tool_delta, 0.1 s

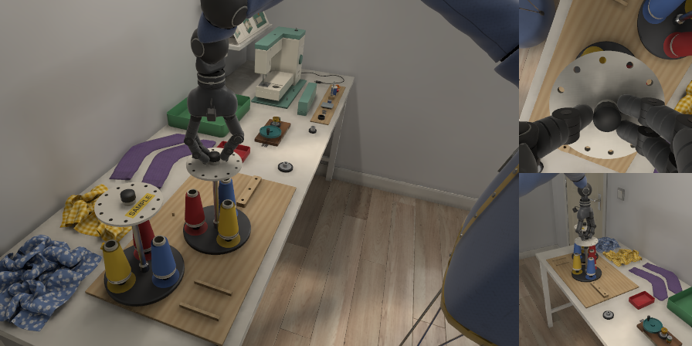R -94 481 748, 0 100 0, -100 0 -2, 24, tips 0 -24 177, 15 22 177, -15 23 178. Base. Camera 1503, 2 58 81, 100 -4 0

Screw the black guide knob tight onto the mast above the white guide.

R499499500501500451514t500493499i500507500m500507499 B500500500
